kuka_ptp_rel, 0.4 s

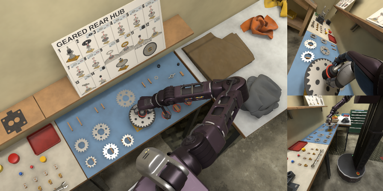R joints 36 75 -73 116 66 -20 -6, 390 -210 928, 9 11 -99, 67 73 14, 37, tips 13 14 104, 20 64 105, 5 63 105, -8 34 51, -18 33 47. Torso joints 784. Base. Camera 14 114 2256, 30 -26 -92, -67 -74 -1

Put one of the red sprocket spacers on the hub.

PTP_REL {A1 0.57, A2 -1.45, A3 0.76, A4 0.16, A5 -2.85, A6 -4.52, A7 2.99}
GRIP(22.3)
